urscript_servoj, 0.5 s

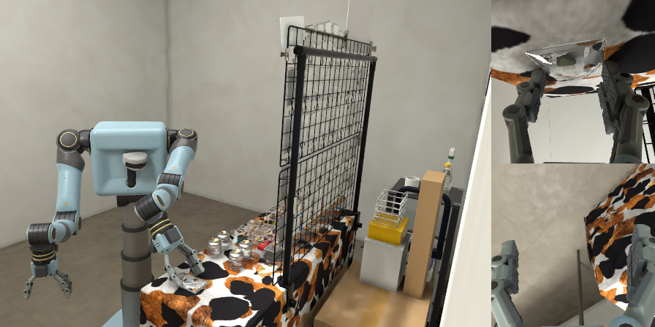R joints 29 0 86 0 -115 0, 511 -242 846, -2 0 -100, 0 100 0, 104. L joints 69 -13 35 -39 -77 44, 772 203 1037, 50 46 -73, -57 81 12, 58. Torso joints 463. Camera 1693 143 1617, -94 21 -26, 21 98 4
servoj([0.5128, -0.0009, 1.5056, -0.0050, -2.0056, -0.0009]) # right
rq_move(0) # right
servoj([1.2044, -0.2321, 0.6133, -0.6856, -1.3371, 0.7594]) # left
rq_move(113) # left
set_torso([0.463])

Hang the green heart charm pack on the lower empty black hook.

servoj([0.5152, -0.0020, 1.5006, -0.0056, -2.0040, -0.0012]) # right
servoj([1.1789, -0.2660, 0.7143, -0.5541, -1.5367, 0.7279]) # left
rq_move(116) # left
